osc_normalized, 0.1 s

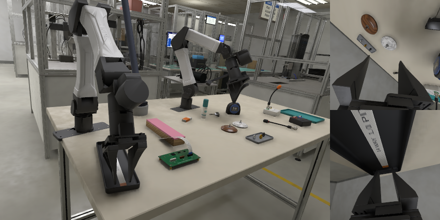R 417 -373 20, 53 -23 -81, 39 92 -1, 32. L 322 322 113, 57 -12 -81, -35 86 -37, 75. Camera 772 -628 330, -65 70 -29, 70 70 10

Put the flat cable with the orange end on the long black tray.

[-0.008, 0.000, 0.019, 0.002, 0.015, -0.002, 0.15, 0.000, 0.000, 0.000, 0.000, 0.000, 0.000, -1.00]
